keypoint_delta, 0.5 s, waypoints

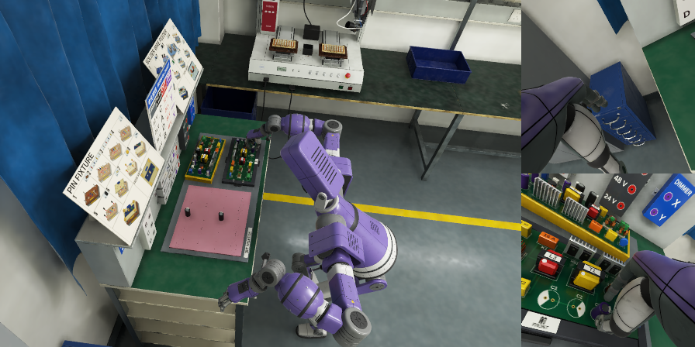R 36 1422 1499, 0 100 -1, -94 0 33, 12, tips 15 28 124, 15 66 126, 6 43 71, -10 40 64. L -7 1283 572, 0 100 0, 98 0 19, 96, tips 15 12 123, 21 -106 124, 4 -106 125, -13 -107 122. Base. Camera 1480, 4 73 68, 100 -6 0

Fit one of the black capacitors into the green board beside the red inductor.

R500477500496500503505500500t500500500i499499500m500500503r500500501 L500500500 B500500500
